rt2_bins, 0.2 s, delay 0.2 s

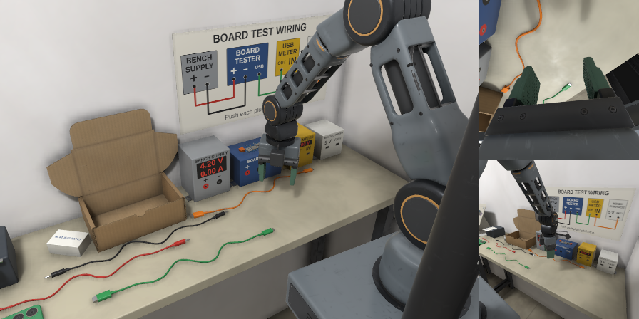R 473 44 87, 2 0 -100, -62 -78 -1, 67. Base. Camera -222 485 623, 77 -37 -51, -43 -90 0

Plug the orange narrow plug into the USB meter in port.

0 142 93 118 128 127 77 74 128 128 128
